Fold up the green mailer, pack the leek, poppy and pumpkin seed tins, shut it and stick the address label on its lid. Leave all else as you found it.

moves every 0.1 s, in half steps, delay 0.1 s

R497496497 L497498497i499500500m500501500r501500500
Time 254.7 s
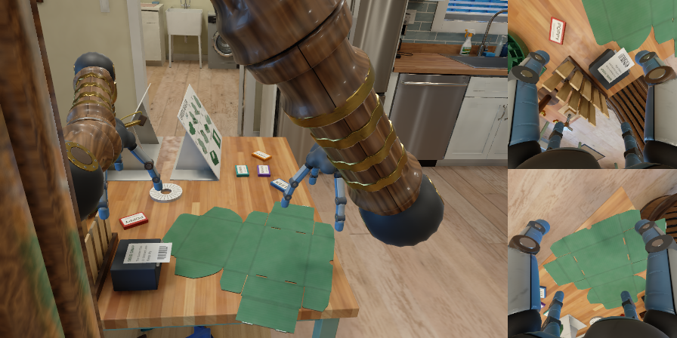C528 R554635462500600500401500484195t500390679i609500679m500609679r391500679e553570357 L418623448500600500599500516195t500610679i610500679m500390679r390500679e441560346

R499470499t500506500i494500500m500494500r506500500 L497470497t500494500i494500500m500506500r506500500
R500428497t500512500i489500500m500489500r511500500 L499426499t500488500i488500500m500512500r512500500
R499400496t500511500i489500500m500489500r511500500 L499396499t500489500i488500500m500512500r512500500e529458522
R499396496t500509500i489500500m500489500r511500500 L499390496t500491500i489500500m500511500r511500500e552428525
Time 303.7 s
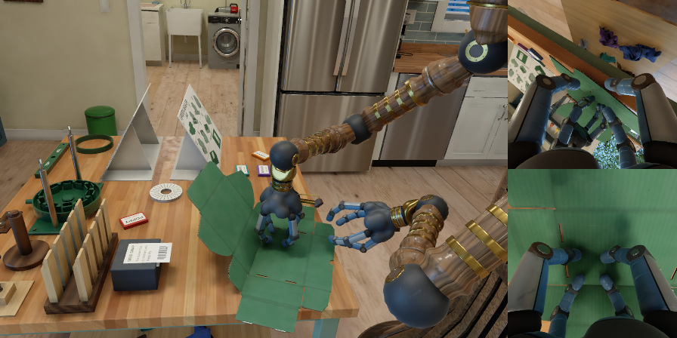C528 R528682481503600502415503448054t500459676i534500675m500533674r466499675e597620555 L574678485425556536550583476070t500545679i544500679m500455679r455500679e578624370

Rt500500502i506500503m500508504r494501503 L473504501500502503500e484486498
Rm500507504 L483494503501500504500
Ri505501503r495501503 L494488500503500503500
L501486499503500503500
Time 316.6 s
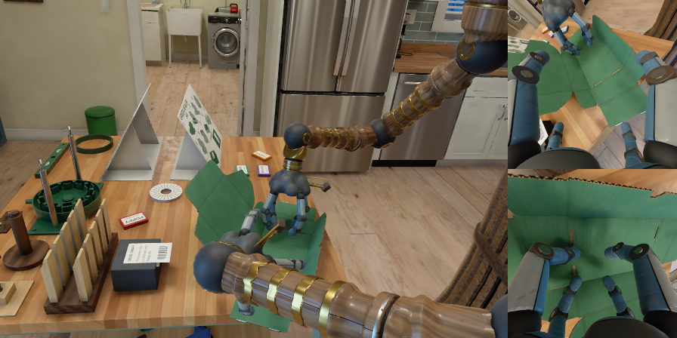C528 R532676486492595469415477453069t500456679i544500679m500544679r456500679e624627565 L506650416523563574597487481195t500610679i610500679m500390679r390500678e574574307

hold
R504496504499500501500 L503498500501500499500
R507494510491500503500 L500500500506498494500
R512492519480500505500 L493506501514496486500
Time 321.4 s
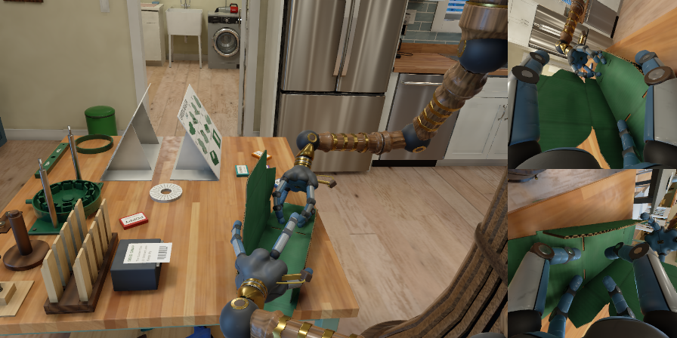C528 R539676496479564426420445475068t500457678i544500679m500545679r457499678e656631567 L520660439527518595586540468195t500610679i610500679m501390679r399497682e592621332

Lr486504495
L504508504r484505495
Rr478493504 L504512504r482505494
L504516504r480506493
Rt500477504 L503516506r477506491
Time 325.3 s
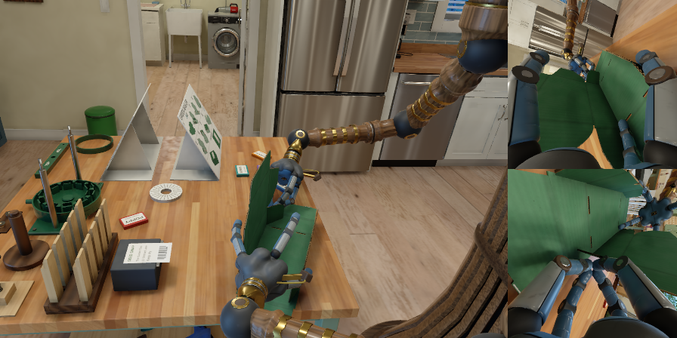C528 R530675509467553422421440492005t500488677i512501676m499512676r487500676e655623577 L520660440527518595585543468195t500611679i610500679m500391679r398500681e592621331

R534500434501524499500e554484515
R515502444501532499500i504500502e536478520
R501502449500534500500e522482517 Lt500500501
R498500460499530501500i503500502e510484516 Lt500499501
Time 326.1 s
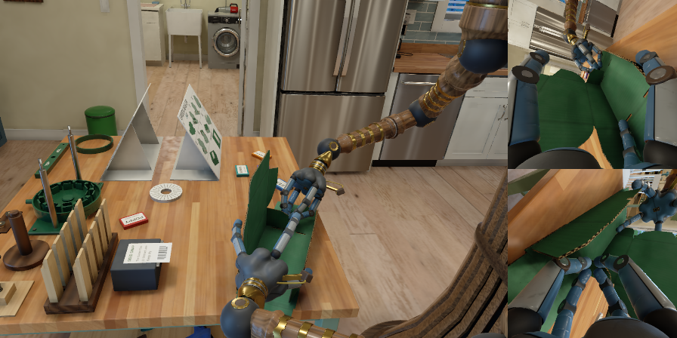C528 R540675501453553430420440507013t500484679i518500680m500517678r484500678e666613586 L520660440527517595584543468195t500610679i610500679m500390679r397500681e592621331

R555498577500470500500i499500499e508444540
R570498558499474501500e521448533 Lt500498501m500501500
R586498528499482501500e531440534
R596500502e536428537 Lt500498501
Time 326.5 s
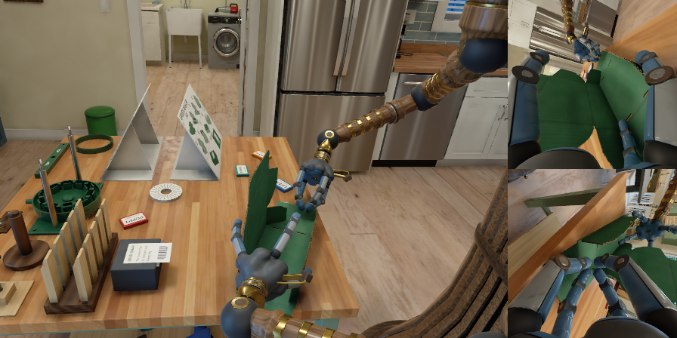C528 R555675515467553422421440492014t500484679i517500679m500517678r484500678e669600596 L520660440527518595584543468195t500610679i610500679m500390679r398500681e592621331

R580502467e518440530
R542502434e487474515 Lt500498501
R491502436e453502506
R442502469 Lm501500501
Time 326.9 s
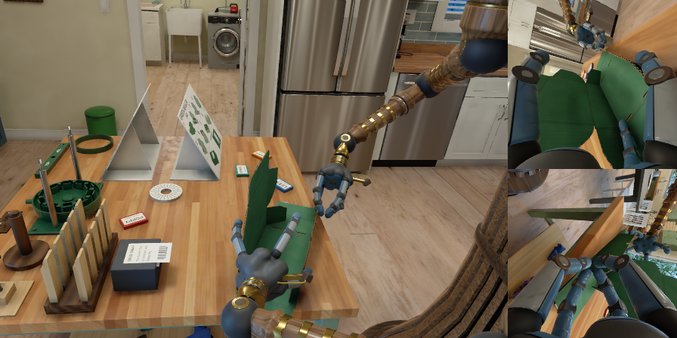C528 R568675505469553421421439491013t500484679i517500679m500517678r484500678e673588602 L520660440527518595584543468195t500609679i610500679m500390679r397500681e592621331

R410502490501496499500
R400500483500490500500
R412498460500488500500 Lt500501500m500501500
R435498432500490500500m499501501
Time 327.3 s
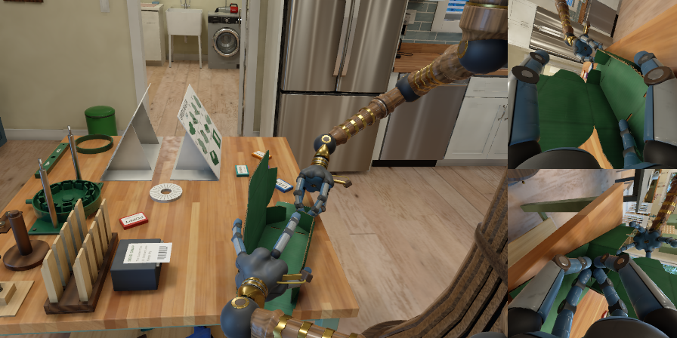C528 R549676501473553419421440487012t500484679i517500679m500516678r484500678e655593601 L520660440527518595584543468195t500608680i610500679m501390679r398500681e592621331

R464498449501494499500 Lm500501500
R490494507503498500500i500501500m500501501
R506492555506502500500 Lt500500499
R510492568 Lt500501499r450509469
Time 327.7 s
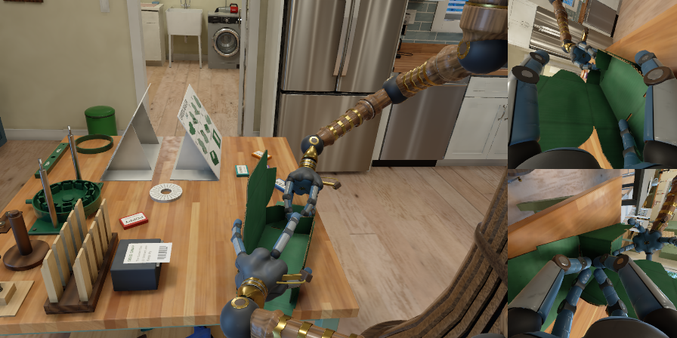C528 R543675497477554419422440483014t500484679i516500679m500517679r484500678e642595599 L520660440527518595585543468195t500610680i610500679m500390679r398500681e592621331

R508494551503500500500
R502498523
Lm499500500
R500500497
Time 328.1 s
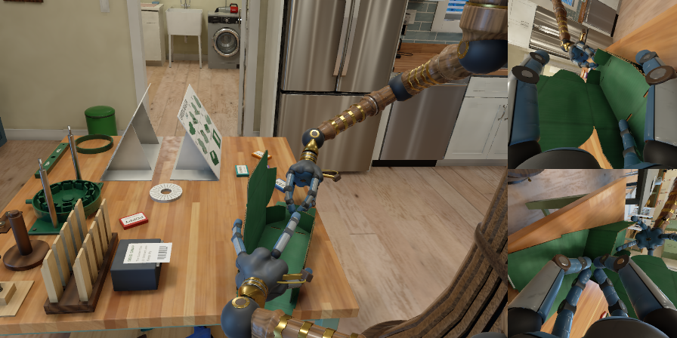C528 R544674506477556420421441482014t500484679i516500679m500517679r484500678e647593601 L520660440527518595585543468195t500611679i610500679m500390679r398500681e592621331

Lm499500499
Rt500499500i501500500r499500500 Lt500499500
R503494509504494507500t500493500i507500500m500506499r493500500
R508486520508486517500t500488500i512500500m500512499r488500500e511488506 Lt500499501m501500500
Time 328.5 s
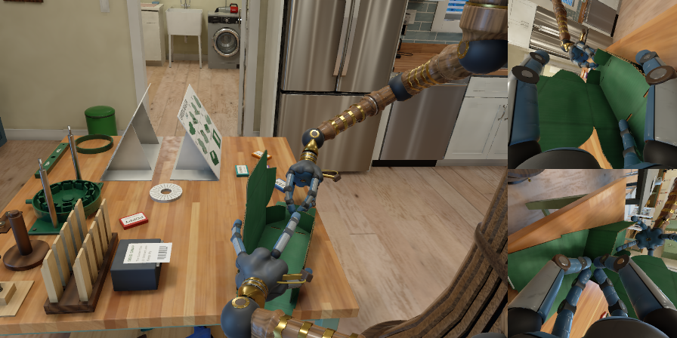C528 R545674506477556420422440481015t500483679i517500679m500517679r483500678e647593601 L520660440527518595585543468195t500610678i610500679m499391678r398500681e592621331

R509482527508482523500t500484500i517500501m500516500r483500501e520490506
R509484527510482524500t500483500i519500501m500519501r481500501e521494505 Lt500499501
R509484527510482524500t500483500i518500501m500518501r482500501e520496503
R508482528510480524500i512500500 Lr450509469
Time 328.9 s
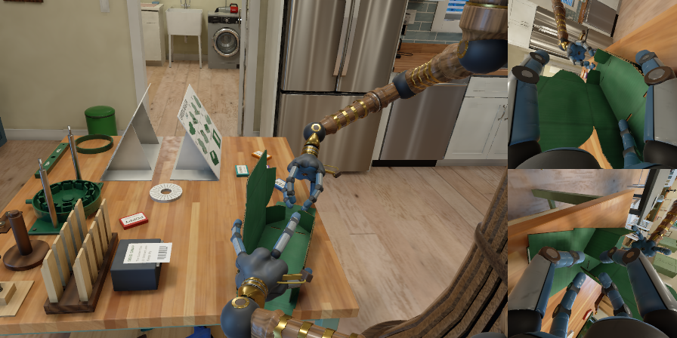C528 R547670512477557421437430467051t500464679i535500679m500535679r465500679e651591602 L520660440527518595584543468195t500610679i610500679m500390678r398500681e592621331

R509482527510480524500 Lm500500501
R509484527510482524500 Lt500499500
R509482527510482524500
R509482527508480523500i501500500
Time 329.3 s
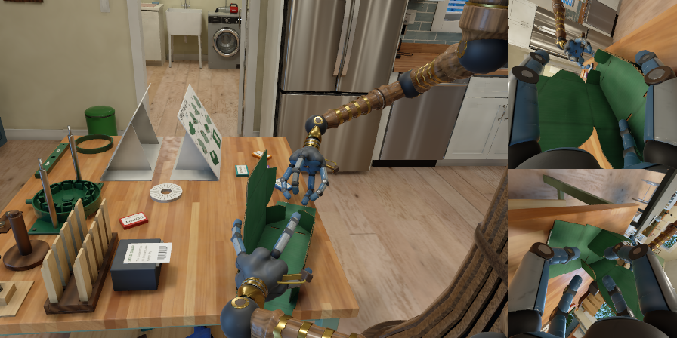C528 R549667519478559422456423454069t500455679i544500679m500544679r456500679e657590603 L520660440527518595584543468195t500610679i610500679m500390679r398500681e592621331

R511486528508480523500e517494503 Lt500501500
R509490530510482524500
R509514530508486520500
R509548530505490511500
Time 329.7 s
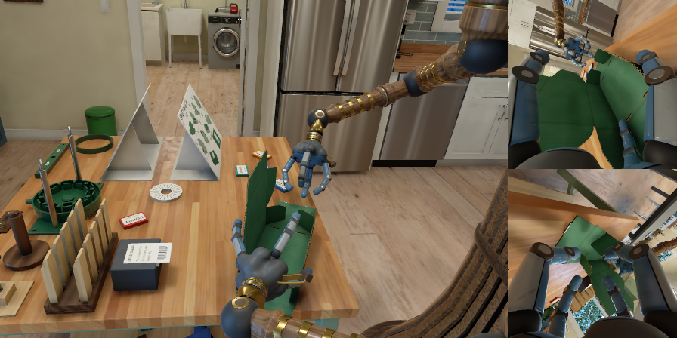C528 R551664525478560423478420444070t500455679i545500679m500545679r456500679e662589603 L520660440527518595584543468195t500611679i610500679m500390679r398500681e592621331

R508548520501494504500 Lt500499500
R504522507
R501504501
Lm500501500r450508469
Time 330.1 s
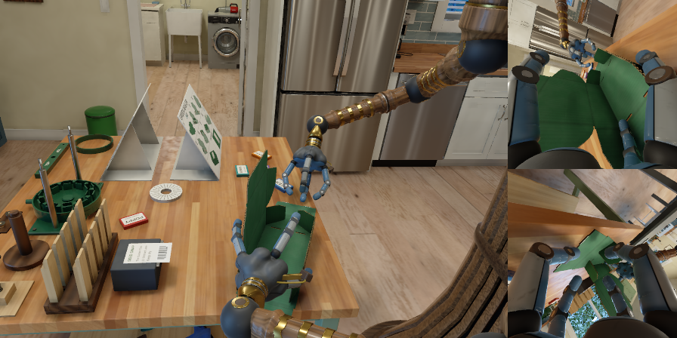C528 R552672529478560423483420442070t500455679i545500679m500545679r456500679e664594600 L520660440527518595585543468195t500611679i610500679m500390679r398500681e592621331

R500500497
R497508497501500501500e494498500
R494518494
R493518490
R493508484 Lm500500499
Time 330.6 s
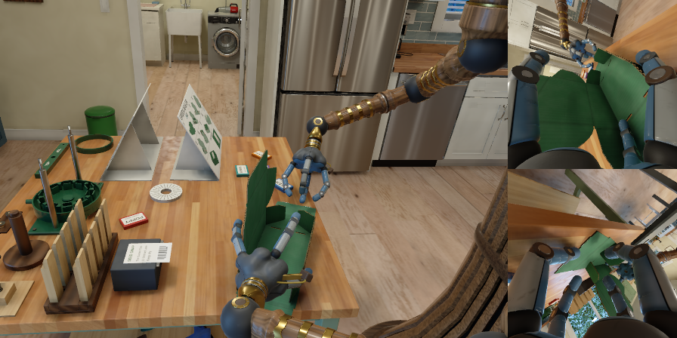C528 R552674529478561423483420442070t500455679i545500679m500545679r456500679e662594600 L520660440527518595585543468195t500611679i610500679m500391679r398500681e592621331

R495502480
R495500480t500497501 Lm500499499
R497486489491500503500
R500468497477500508500t500497502
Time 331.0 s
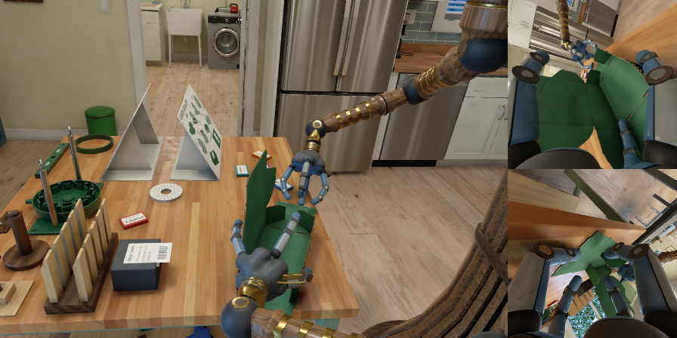C528 R550675526478561424483421441068t500457678i545500679m500545679r456500679e661595600 L520660440527518595585543468195t500611679i610500679m500391678r398500681e592621331

R500454492480500511500t500500501e527522485
R498450477493500510500t500503500 Lt500499501m501499501
R495456460510500507500t500505499
R491466448521500505500t500506498
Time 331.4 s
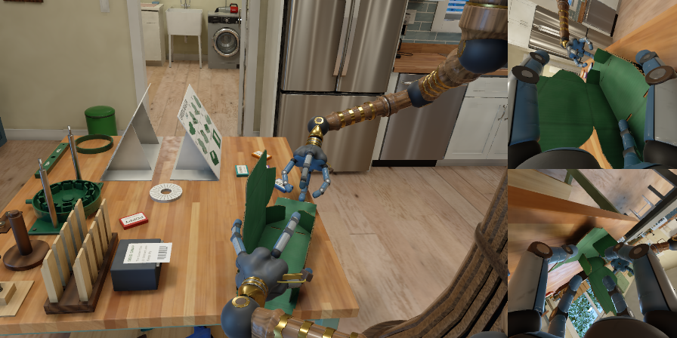C528 R551666525475553419488415449075t500450681i545500679m500545679r456500679e666597598 L520660440526518595585543468195t500611679i610500679m500390678r398500681e592621331

R490474440528502503500t500506499 Lm500502501
R490484438530502502500t500503500e437426539 Lt500499500
R490492438530502502500t500499501e420430530
R491498439528504500500t500495502e413446517
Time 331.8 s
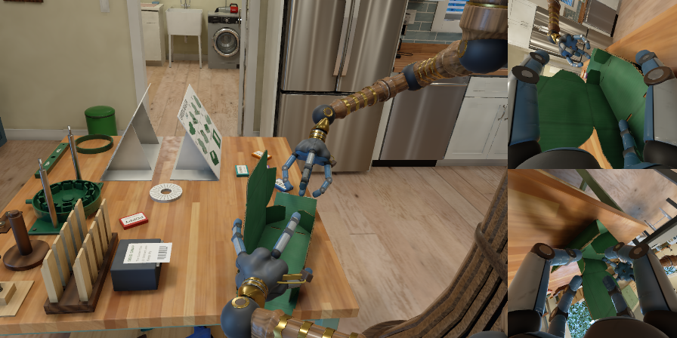C528 R548660515473571436488431429062t500462676i545500679m500545679r456500679e652577609 L520660440527518595584543468195t500610679i610500679m501390679r397500681e592621331

R491502439528504500500t500492503
R491510439531504500500t500489504 Lm499501500
R491518442531506500500t500487505
R490524446530508499500t500485505 Lm499501500
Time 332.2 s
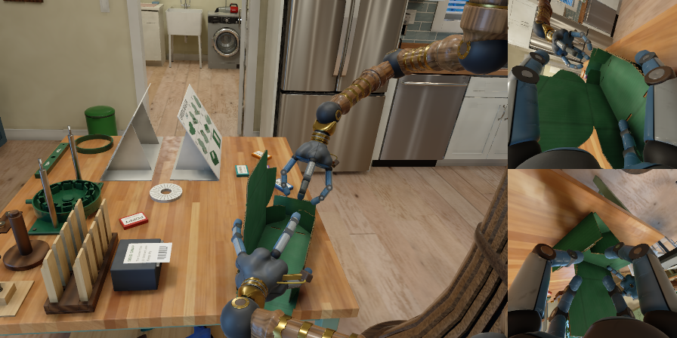C528 R546660505471583452487447416061t500464675i545500679m500545679r456500679e638574608 L520660440527518595585543468195t500610679i610500679m500390679r398500681e592621331

R488530450531508498500t500483506 Lt500501500r450509469
R488536453531508498500t500482506
R492532469523506498500t500480506 Lt500501499
R496524487510504499500t500480506i509498504
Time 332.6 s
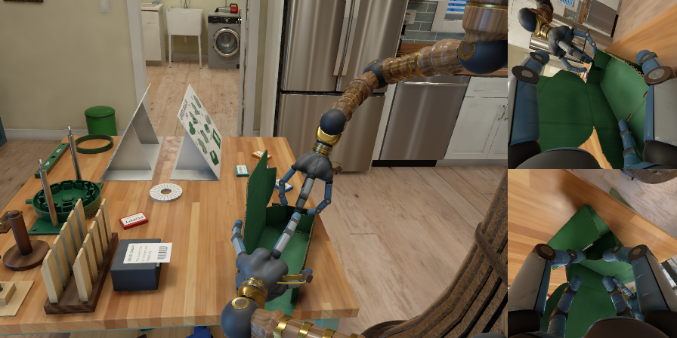C528 R543664494470592474482468407062t500462677i537502676m500545679r456500679e619583600 L520660440527517595584543468195t500611679i610500679m499391679r397500681e592621331

Rt500480505i514499506 Lm501500500
Ri516501507
Rt500480505i518501508
R500518506499502501500t500491504i513501507m500497500r503500500 Lm501499499
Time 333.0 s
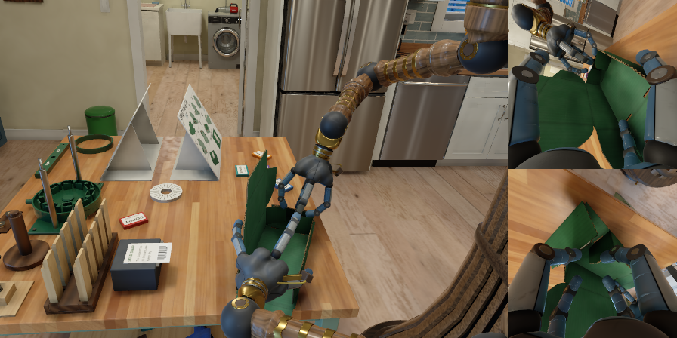C528 R543665493471593478481472406066t500459678i534499674m500545679r456500679e614584598 L520660440527517595584543468195t500611678i610500679m500391679r397500681e592621331

R501490516489500500500t500501502i506501506m500494500r506500500 Lt500499501
R502460528475498497500t500503501i504501505 Lt500498501
R504448535469502494500t500502499i502500501m500498499r502500499
R507452535469508491500t500512496i485500495m500486495r514500495 Lt500498501
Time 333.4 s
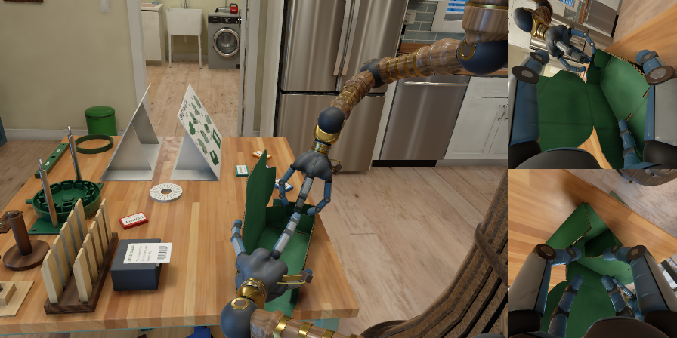C528 R543661495473592470481465408062t500459680i540500680m500540679r460500679e620580602 L520660440527517595584543468195t500611679i610500679m501390678r398500681e592621331

R505474531473516487500t500503500i497500500m500498500r502500500 Lm499500501
R502492531478522483500t500505499i493500498m500493498r507500498
R502502531479522481500t500497501i505500502m500504502r496500502
R504504533480522483500
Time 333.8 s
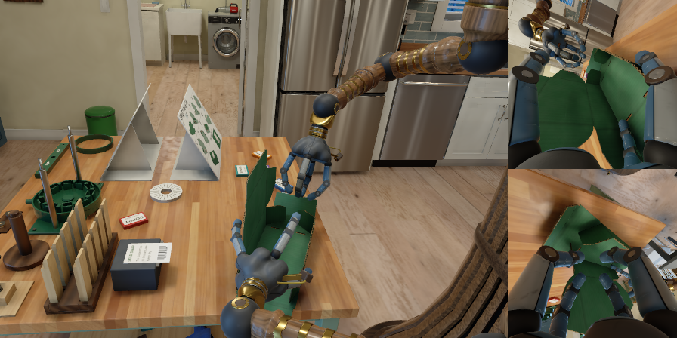C528 R545654502477587456467450420049t500466678i533500678m500534678r466500678e633576607 L520660440527517595584543468195t500610679i610500679m500389678r398500681e592621331

R505504531480522483500t500497501
R505504531480522483500 Lm500501500
R505504528482522481500e534508501 Lm500502500
R504504530482522481500e531506500
